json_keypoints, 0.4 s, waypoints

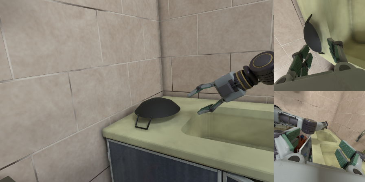R 404 -109 1139, 21 98 -7, 98 -21 -4, 112. L 631 666 978, 3 86 -51, -3 -51 -86, 59. Camera -5 480 1170, 79 57 -21, 57 -82 -9
{"right": {"points": [378.8, -226.5, 1147.1, 339.2, -95.5, 1141.4, 468.1, -123.2, 1136.1]}, "left": {"points": [627.4, 562.8, 1038.8, 629.5, 646.0, 943.7, 631.7, 686.1, 1011.7]}}

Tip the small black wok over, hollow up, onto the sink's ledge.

{"right": {"points": [378.9, -226.3, 1147.2, 339.2, -95.3, 1141.3, 468.1, -123.1, 1136.2]}, "left": {"points": [627.2, 568.2, 1029.5, 628.8, 654.4, 937.2, 631.3, 692.3, 1006.3]}}
